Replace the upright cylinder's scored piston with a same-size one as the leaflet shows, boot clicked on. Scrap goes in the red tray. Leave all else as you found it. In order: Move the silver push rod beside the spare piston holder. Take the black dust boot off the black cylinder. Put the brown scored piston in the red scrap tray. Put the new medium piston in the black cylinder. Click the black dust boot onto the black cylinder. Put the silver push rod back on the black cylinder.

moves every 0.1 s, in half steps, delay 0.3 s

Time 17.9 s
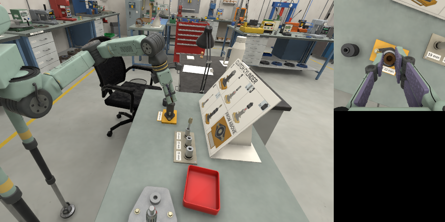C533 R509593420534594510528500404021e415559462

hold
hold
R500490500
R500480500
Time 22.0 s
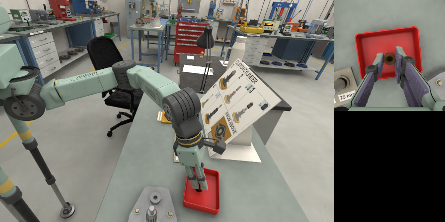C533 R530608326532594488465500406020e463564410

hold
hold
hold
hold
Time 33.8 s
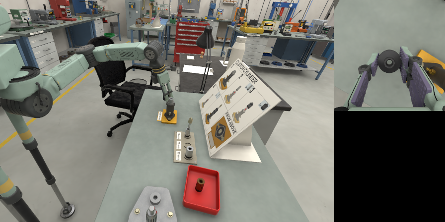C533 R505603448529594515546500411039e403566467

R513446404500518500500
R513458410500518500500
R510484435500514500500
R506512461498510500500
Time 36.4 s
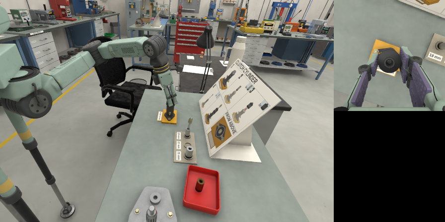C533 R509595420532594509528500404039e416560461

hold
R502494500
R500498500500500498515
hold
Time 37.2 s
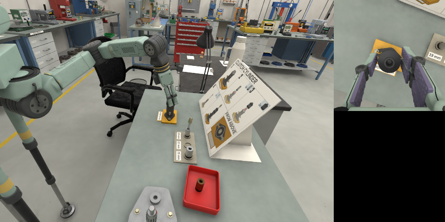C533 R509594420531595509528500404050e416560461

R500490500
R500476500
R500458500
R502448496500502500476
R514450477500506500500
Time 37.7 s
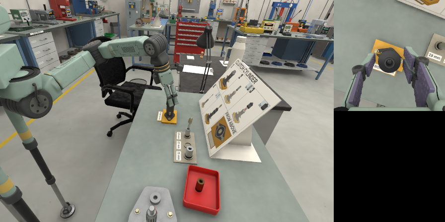C533 R510593420531595509528500404054e416559461

R526462453500510500500
R537476430502514500500
R544490417502516500500
R546496413500518498500e564500456
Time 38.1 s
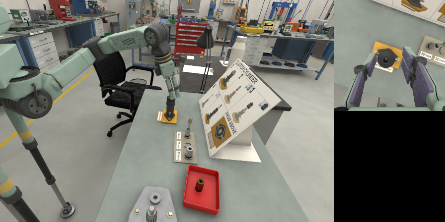C533 R510584419531595508526499404049e418555458

R546498413500518498500
R546498413500518498500
R542502420500518498500
R529516443500514498500
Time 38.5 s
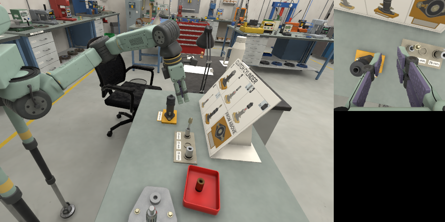C533 R520581400532595504514500401030e430552450

R515528472500508498500
R505522491
hold
hold
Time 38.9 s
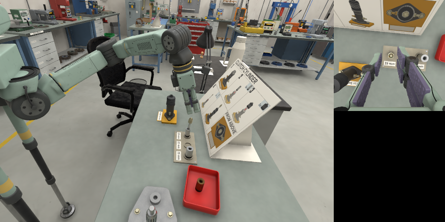C533 R528583386533594501503500400030e441552440

hold
R502518502500506500500
R502538500500510500500
R502556500500508500500
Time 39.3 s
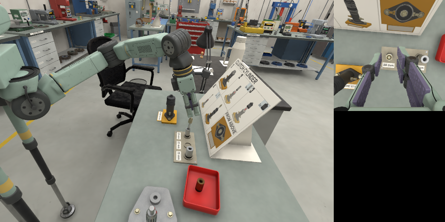C533 R528585385534594501502500400030e441553440

R500558500
R500550502
R500532500
R500514500
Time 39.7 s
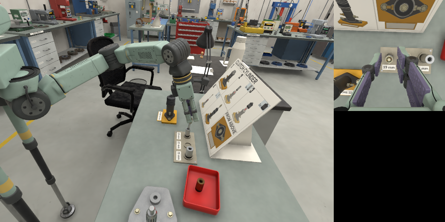C533 R529593385534594499497500400030e441557442

hold
hold
R500500500500500500470
hold
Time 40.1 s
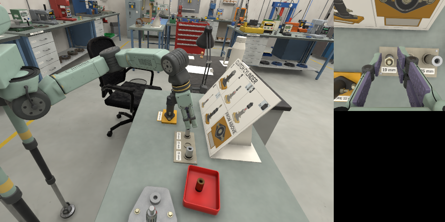C533 R529599385534594499497500400030e441561444

hold
hold
hold
hold
hold
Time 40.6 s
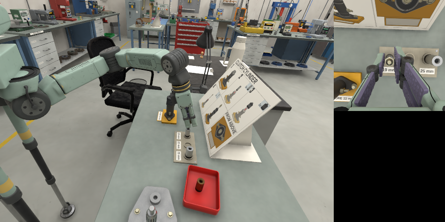C533 R529599385534594499497500400014e441561444

hold
hold
hold
R500492500
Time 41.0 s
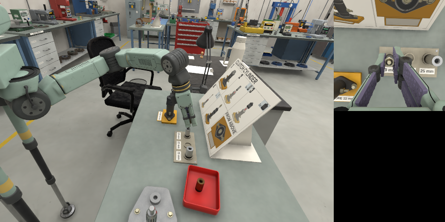C533 R529599385534594499497500400013e441561444

R500482500
R500470500
R498460502
R490448521
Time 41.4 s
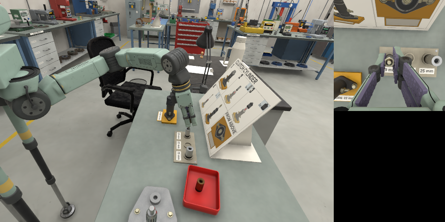C533 R529598385534594499497500400013e441560444

R478440542500502500500
R466436566
R456442581e450490539
R452446587
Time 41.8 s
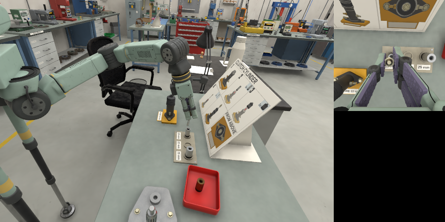C533 R527589388534594499497500400013e440557443

R454448585500502502500
R454446587
R458452582500502502500
R468480563
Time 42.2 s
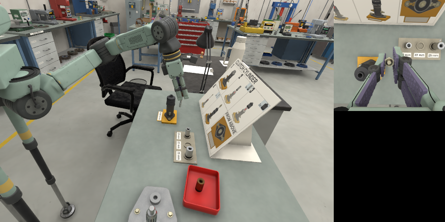C533 R519578402534594498496500400013e429554451

R481508536
R491516515
hold
hold
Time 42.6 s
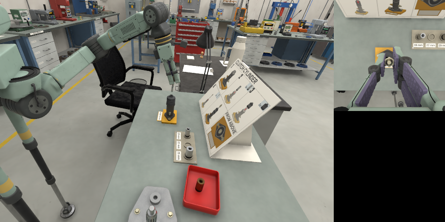C533 R510570419534594498495500400013e419552457

hold
R500510500
R500520500
R500524500
R500522500
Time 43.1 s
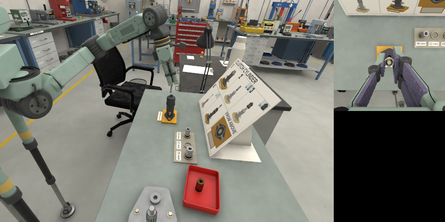C533 R510571420533594498495500400013e417553458

R500526500
R500536500
R502550500
R502562502
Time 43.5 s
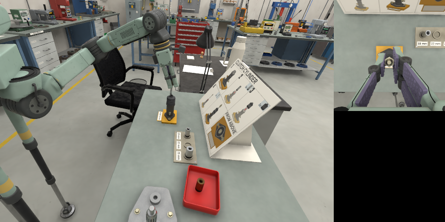C533 R509574420534594498495500400013e416555459

R504564504
R502550502
hold
hold
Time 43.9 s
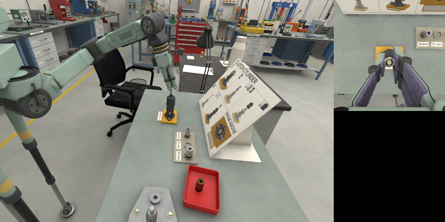C533 R509578420535594499495501400013e416557461

hold
hold
R500520502
R500512502
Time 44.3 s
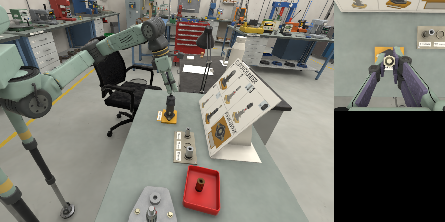C533 R510580420535594498495500400013e415559461

R500498502
R502486498500500502500
R512480477500500498500
R521488452499498494500
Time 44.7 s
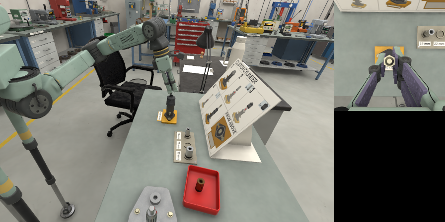C533 R510580420534594498494500400012e416559461

R533512430499496492500
R542534418499494490500e550508475
R546544411499494490500e554514473
R545546409499494490500e557512466
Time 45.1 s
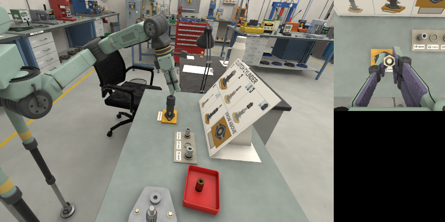C533 R513578414536593498495500400012e419556459

R542544414499496490500
R540546416499496490500
R529546443499496492500
R515542470
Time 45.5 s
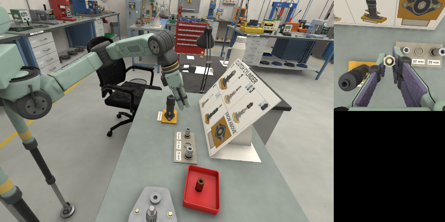C533 R522587395542591500500500400012e430558453

R503526492
hold
R500502500
hold
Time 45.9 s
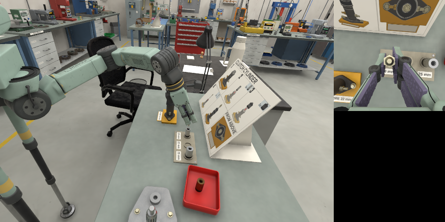C533 R528596385545589501502500400012e437560447

hold
hold
R500506502
R500514502
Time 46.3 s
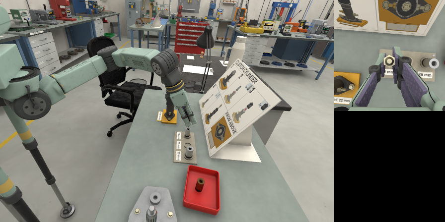C533 R527597385545589500502500400012e437561448

R500522502
R500522500
R500524500
R500524500
R500516500
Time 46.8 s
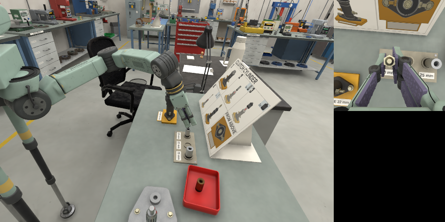C533 R528599385545589500502500400012e437562448

hold
hold
R500502500500500500518
hold
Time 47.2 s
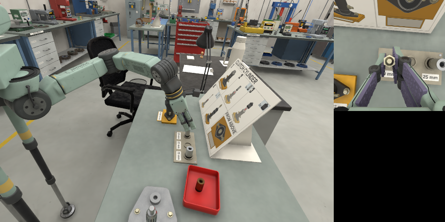C533 R528604385545589500502499400012e437564449

hold
hold
hold
hold
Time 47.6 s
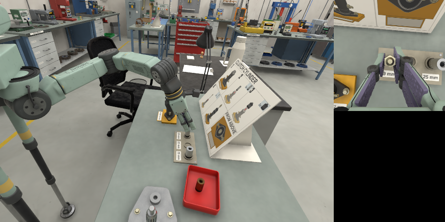C533 R528604385546589500502499400019e437564449

R500492500500500504500
R500480500501500510500
R500474500500500516500
R500478500500500518500
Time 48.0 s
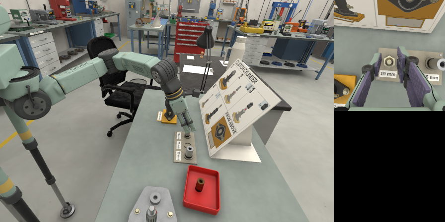C533 R528604385546589500502499400030e437564449

R500486500499500514500
R500494500501500508500
hold
hold
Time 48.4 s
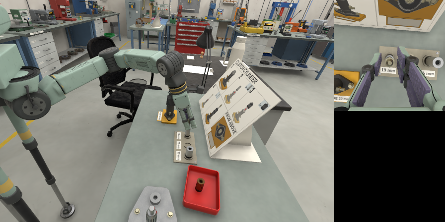C533 R528599385537593500502500400030e440561445

hold
R500500500500500500470
hold
hold
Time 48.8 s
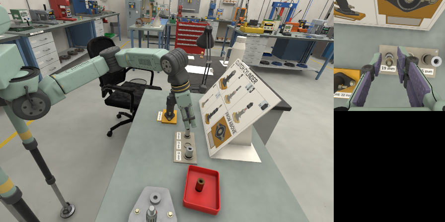C533 R528599385533594500502500400030e441560444

hold
hold
hold
hold
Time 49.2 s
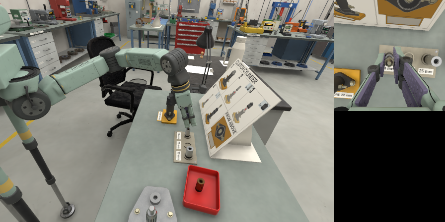C533 R528599385533594500502500400014e441560444

hold
hold
hold
R500490500
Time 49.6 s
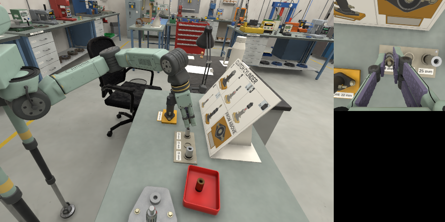C533 R528599385533594500502500400013e441560444

R500480500
R500466500
R498456504
R488444521
R478436542500502500500
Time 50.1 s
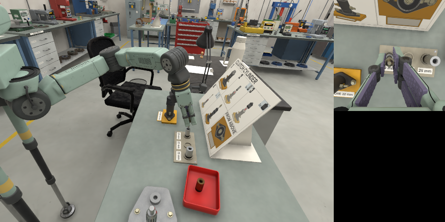C533 R528597385533594500502500400013e441560443

R468438565500504502500
R459444578500506504500
R456448585
R456448589500504502500e447496537
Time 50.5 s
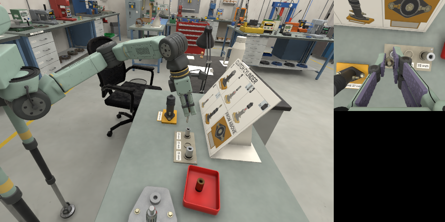C533 R526588388533594500502500400013e438555444

R456448587500506504500
R460456580500506504500
R470482561
R482508538500502502500
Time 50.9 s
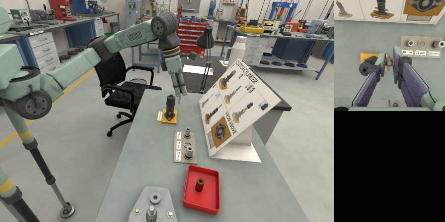C533 R516574407532595499498500400013e427552452

R493516515
hold
hold
hold
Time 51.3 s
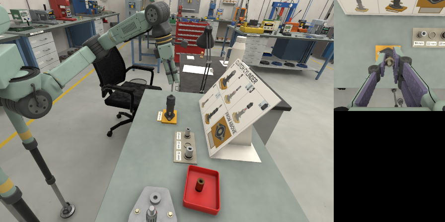C533 R510570420531595498495499400013e419553457

R502510500
R502520500
R500524500
R498520500
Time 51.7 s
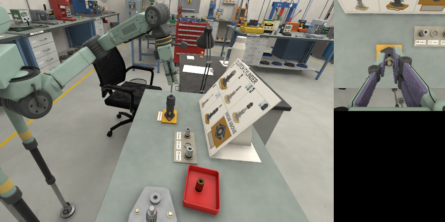C533 R510571420530595498494500400013e419553457

R500512502
R500504502
hold
hold
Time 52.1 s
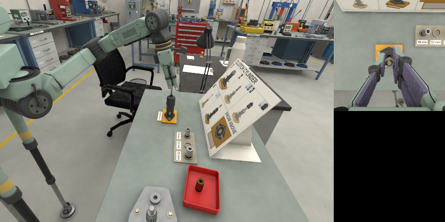C533 R510575420530595498494500400013e418555458

R500512500
R500526500
R500534500
R500532500
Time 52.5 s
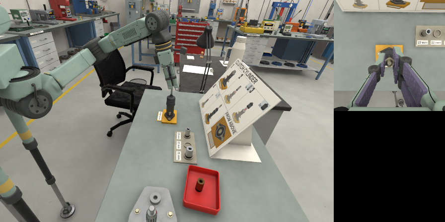C533 R510576420531595498494499400013e418556459

R500524500
R500516500
R500508500
hold
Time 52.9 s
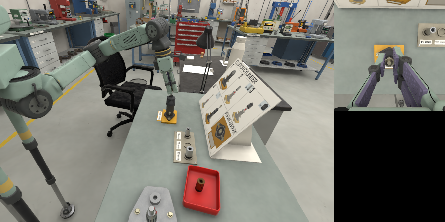C533 R510581420530595498494499400013e418559460

hold
hold
R500500500500500500517
hold
hold
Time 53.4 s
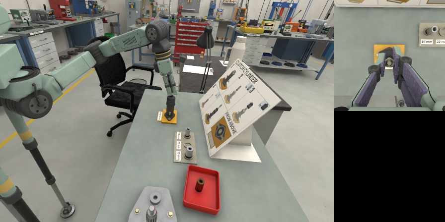C533 R510584420530595498494500400013e417560461

hold
hold
hold
R500494500
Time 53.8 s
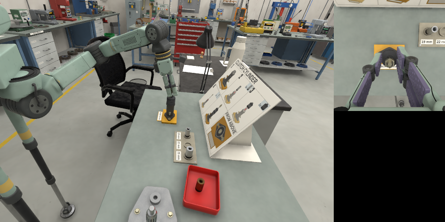C533 R510584420530595498494500400030e417560461

R500482500
R500466500
R500452500
R489438495500500500540
R471424491500500500540
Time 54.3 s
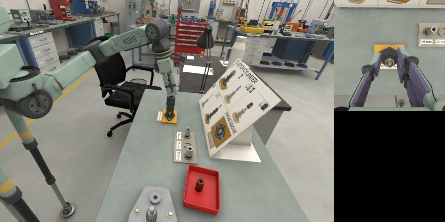C533 R510582420530595498494500400030e417559460

R457430488500500500540
R455450488500500500540
R465474489500500502540e486494503
R483492496500500502538
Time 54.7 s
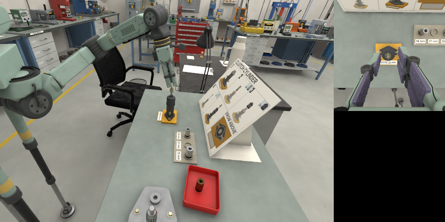C533 R507570419530595498494499400036e417552458

hold
hold
R500500500
hold
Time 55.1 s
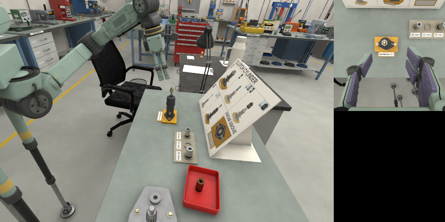C533 R500562417530595498494500400065e414549458

hold
hold
hold
hold
